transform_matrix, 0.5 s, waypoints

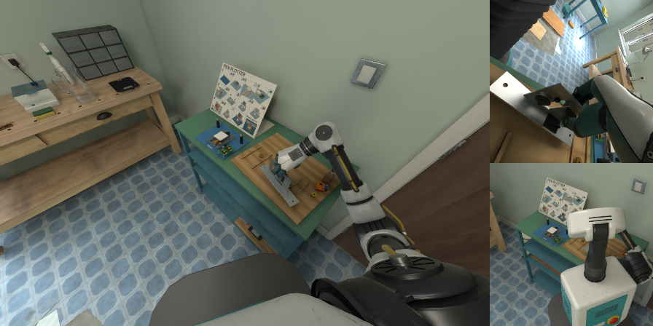R 436 -271 117, 28 13 -95, -25 97 6, 6, tips 15 36 124, 23 57 125, 6 57 125, -10 41 57, -22 41 52. Base. Head -15 48. Camera 82 -25 655, 62 -17 -76, -26 -97 0
matrix: -0.928 -0.249 0.277 0.436 -0.222 0.967 0.126 -0.271 -0.299 0.056 -0.952 0.117; gripper: 0.006; thumb: 0.015 0.036 0.124; index: 0.023 0.057 0.125; middle: 0.006 0.057 0.125; ring: -0.010 0.041 0.057; little: -0.022 0.041 0.052
base: 0.000 0.000 0.000
head: -0.260 0.837

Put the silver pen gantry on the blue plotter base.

matrix: -0.966 0.122 0.228 0.453 0.135 0.990 0.044 -0.286 -0.220 0.073 -0.973 0.132; gripper: 0.000; thumb: 0.017 0.056 0.117; index: 0.022 0.047 0.121; middle: 0.005 0.048 0.121; ring: -0.011 0.043 0.055; little: -0.021 0.042 0.051
